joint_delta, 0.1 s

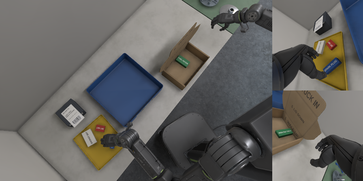R joints 35 58 -45 90 80 -46 -24, 549 -297 1033, 7 6 -100, 78 62 9, 36, tips 12 15 104, 17 63 105, 3 64 105, -10 63 102, -23 65 91. L joints -24 33 22 105 5 -70 44, 325 540 936, -14 11 -98, -62 -78 0, 56, tips 12 -5 104, 17 -73 105, 3 -73 105, -10 -74 102, -23 -74 92. Torso joints 909. Base. Camera 254 440 1986, 22 -14 -96, -52 -85 1

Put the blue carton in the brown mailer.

R500499500499500500500499t500500500i500500500l500500500 L503498496490497508500492t500495500i500505500m500504500r500504500l499502500 B500500500
